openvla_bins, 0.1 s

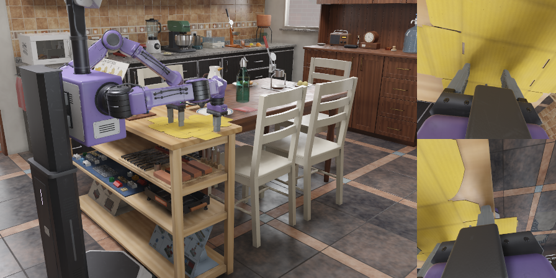R 40 -48 1911, 0 95 32, 68 23 -70, 0. L -161 -84 1988, 0 95 31, 68 23 -70, 72. Base. Camera 571, -1 -95 -32

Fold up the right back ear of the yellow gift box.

128 128 128 128 128 128 0 128 131 130 128 128 128 196 128 128 128
